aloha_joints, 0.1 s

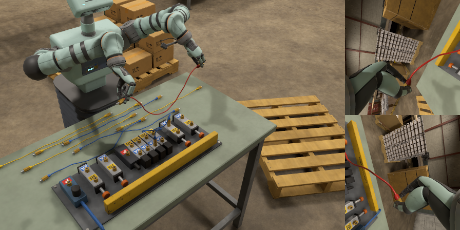R joints 114 56 -70 84 105 -110 62, 599 -187 357, 13 -44 -89, 96 26 1, 5, tips 13 26 104, 13 49 106, 6 38 54. L joints 121 53 -81 79 110 -116 77, 599 196 357, 1 46 -89, -100 0 -1, 4, tips 13 -27 104, 13 -49 106, 5 -38 53. Torso joints 243. Base. Camera 1395 -678 1036, -57 52 -63, 66 75 2
[2.107, 0.923, -1.422, 1.378, 1.927, -2.023, 1.340, 0.05, 0.013, -0.027, 0.104, 0.013, -0.049, 0.106, 0.005, -0.038, 0.053, 1.983, 0.977, -1.221, 1.474, 1.829, -1.927, 1.080, 0.06, 0.013, 0.026, 0.104, 0.013, 0.049, 0.106, 0.006, 0.038, 0.054, 0.243, 0.000, 0.000, 0.000]

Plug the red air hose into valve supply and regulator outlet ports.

[2.061, 0.899, -1.419, 1.349, 1.897, -1.994, 1.317, 0.00, 0.014, -0.035, 0.102, 0.014, -0.041, 0.104, 0.005, -0.038, 0.054, 1.943, 0.957, -1.227, 1.449, 1.799, -1.892, 1.055, 0.00, 0.013, 0.034, 0.102, 0.014, 0.041, 0.104, 0.006, 0.038, 0.054, 0.268, 0.000, 0.000, 0.000]
